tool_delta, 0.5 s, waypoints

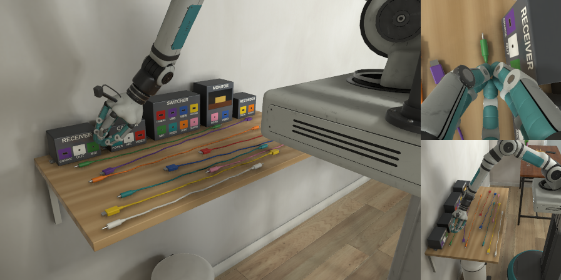R -300 339 834, -64 76 -13, 16 29 94, 5, tips 0 -10 149, 11 -3 151, 6 8 151, -7 9 149, -11 -3 148. Base. Camera 1336, 0 38 93, 100 -1 0

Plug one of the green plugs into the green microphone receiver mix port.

R500505503468502535495t500508496i487504496m493489496r506492495l509503496
